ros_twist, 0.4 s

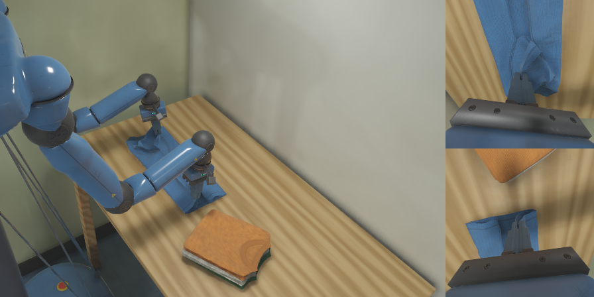R 518 -193 867, -10 0 -99, -99 0 10, 2. L 571 149 900, 15 -2 -99, -91 38 -15, 3. Base. Camera -148 -1115 2016, 49 59 -64, 80 -60 6

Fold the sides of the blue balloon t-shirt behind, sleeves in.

right_twist: {linear: {x: 0.027, y: 0.000, z: -0.029}, angular: {x: 0.00, y: 0.17, z: 0.00}}
right_gripper: {position: 0.000}
left_twist: {linear: {x: 0.050, y: -0.002, z: -0.053}, angular: {x: 0.10, y: 0.24, z: -0.23}}
left_gripper: {position: 0.002}
cmd_vel: {linear: {x: 0.000, y: 0.000}, angular: {z: 0.000}}
